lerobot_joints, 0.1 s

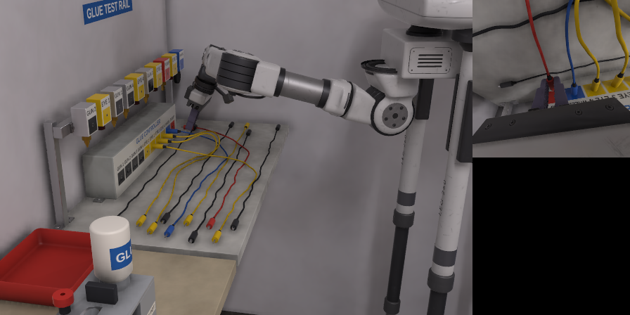R joints -8 106 96 95 -84 -77 -77, 736 -353 54, 36 -7 -93, 20 98 0, 12. Torso joints 573. Base. Camera 588 1285 573, 1 -93 -36, -100 0 -1
{"j1.pos": -8.4, "j2.pos": 105.8, "j3.pos": 96.1, "j4.pos": 94.9, "j5.pos": -84.3, "j6.pos": -77.3, "j7.pos": -76.8, "grip.pos": 11, "t1.pos": 573.1, "forward.pos": 0.0, "left.pos": 0.0, "turn_left.pos": 0.0}

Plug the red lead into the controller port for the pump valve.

{"j1.pos": -8.4, "j2.pos": 105.8, "j3.pos": 96.1, "j4.pos": 94.9, "j5.pos": -84.3, "j6.pos": -77.2, "j7.pos": -76.8, "grip.pos": 0, "t1.pos": 573.1, "forward.pos": 0.2, "left.pos": -0.1, "turn_left.pos": 0.0}
